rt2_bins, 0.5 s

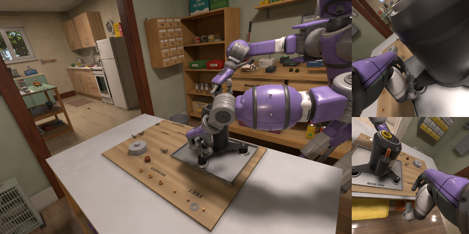R 520 -57 170, 0 -2 -100, 94 35 -1, 22, tips 17 21 106, 17 73 108, 6 44 74, -10 40 66. L 664 209 65, 0 0 -100, -73 68 0, 10, tips 17 -30 106, 18 -65 107, 6 -45 65, -11 -42 57. Base. Camera 710 751 454, 5 -92 -40, -99 0 -13

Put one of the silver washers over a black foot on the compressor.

0 128 128 128 128 128 128 196 128 128 128 128 128 128 128 128 128 128 128 128 128 128 119 128 128 128 255 128 128 128 128 128 128 128 128 128 128 128 128 128 128 128
